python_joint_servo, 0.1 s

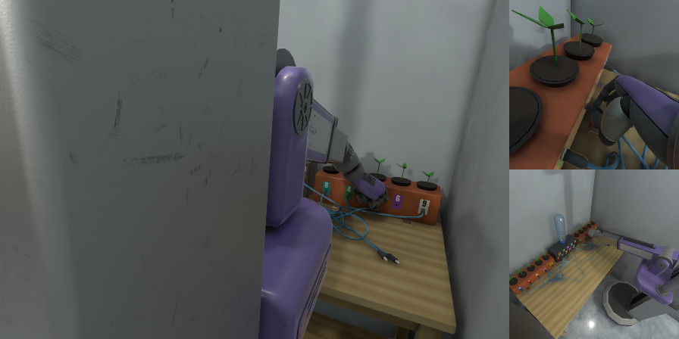R joints 4 74 192 -42 -58 116, 781 -153 35, 41 1 -91, -5 -100 -4, 0, tips 13 38 104, 19 57 103, 7 32 72, -8 28 66, -17 30 57. Torso joints 705. Base. Camera -293 -174 444, 89 35 -30, 38 -92 5
arm.servo_j([0.068, 1.283, 0.192, -0.741, -1.008, 2.027])
arm.gripper.move(0.000)
arm.move_thumb(0.013, 0.038, 0.104)
arm.move_index(0.019, 0.057, 0.103)
arm.move_middle(0.007, 0.032, 0.072)
arm.move_ring(-0.008, 0.028, 0.066)
arm.move_little(-0.017, 0.030, 0.057)
torso.move(0.705)
base.move(0.000, 0.000, 0.000)

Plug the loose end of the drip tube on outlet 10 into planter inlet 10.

arm.servo_j([0.065, 1.281, 0.195, -0.739, -1.005, 2.021])
arm.move_thumb(0.017, 0.051, 0.095)
arm.move_index(0.022, 0.044, 0.094)
arm.move_middle(0.007, 0.032, 0.071)
arm.move_ring(-0.008, 0.028, 0.064)
arm.move_little(-0.016, 0.031, 0.058)
